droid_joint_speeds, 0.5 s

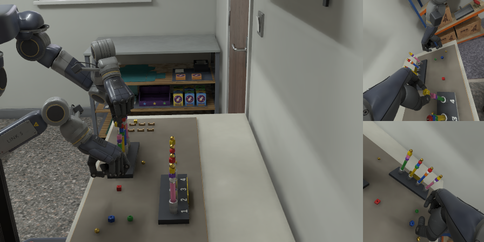R joints -91 -53 99 120 47 -79 19, 423 -318 890, 0 0 -100, 100 1 0, 14, tips 17 26 106, 17 68 108, 7 44 74, -10 40 66, -21 39 59. L joints 3 53 -48 102 45 -94 8, 416 -84 957, 0 0 -100, -50 87 0, 5, tips 16 -33 125, 15 -60 126, 6 -45 65, -10 -42 57, -22 -41 52. Torso joints 529. Base. Camera 631 -1271 1462, -1 92 -39, 100 0 -3

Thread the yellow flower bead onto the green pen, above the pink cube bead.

[0.00, 0.00, 0.00, 0.00, 0.00, 0.00, 0.00, 0.85, 0.000, 0.000, 0.000, 0.000, 0.000, 0.000, 0.000, 0.000, 0.000, 0.000, 0.000, 0.000, 0.000, 0.000, 0.000, 0.02, -0.04, -0.02, -0.01, -0.02, 0.04, -0.04, 1.00, 0.000, 0.000, 0.000, 0.000, 0.000, 0.000, 0.000, 0.000, 0.000, 0.000, 0.000, 0.000, 0.000, 0.000, 0.000, 0.000, 0.000, 0.000, 0.000]
